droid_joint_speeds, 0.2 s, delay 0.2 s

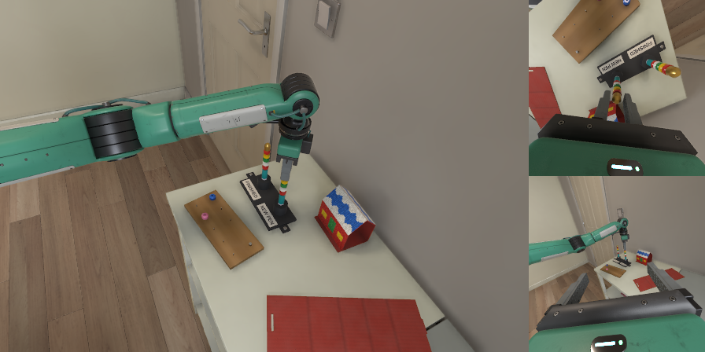R joints 30 20 0 143 -106 82 -3, 447 -105 382, 45 88 -16, 89 -45 4, 110. L joints 74 31 -48 47 -123 104 162, 776 416 162, -1 -1 -100, 42 91 -1, 25. Torso joints 602. Base. Camera 557 -127 737, 20 67 -72, 97 -22 7

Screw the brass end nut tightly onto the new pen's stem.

[0.00, 0.00, 0.00, 0.00, 0.00, 0.00, 0.00, 0.00, 0.03, 0.01, -0.06, -0.03, 0.05, -0.02, -0.51, 1.00, 0.000, 0.000, 0.000, 0.00]
